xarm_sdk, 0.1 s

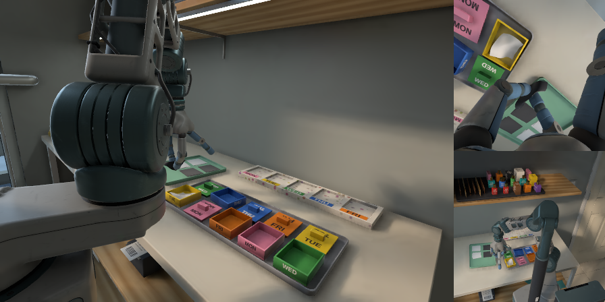R 471 205 860, 1 0 -100, 15 99 0, 1, tips 0 -9 157, 126 0 136, 0 10 157, -126 0 136. Base. Camera 94 -367 1102, 69 66 -28, 70 -71 5
arm.set_servo_cartesian([471.4, 205.4, 860.1, 179.8, 0.4, 171.2])
arm.set_gripper_position(3)
arm.move_thumb(0.0, -9.5, 157.0)
arm.move_index(126.1, 0.0, 135.8)
arm.move_middle(0.0, 10.1, 157.4)
arm.move_ring(-126.1, 0.0, 135.8)
base.move(0.0, 0.0, 0.0)

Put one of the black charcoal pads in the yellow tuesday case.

arm.set_servo_cartesian([455.3, 166.5, 855.0, 179.8, 0.4, 155.7])
arm.set_gripper_position(0)
arm.move_thumb(0.0, -8.0, 156.4)
arm.move_middle(0.0, 7.2, 155.8)
arm.move_ring(-126.1, 0.0, 135.7)
base.move(0.1, 0.0, 0.0)
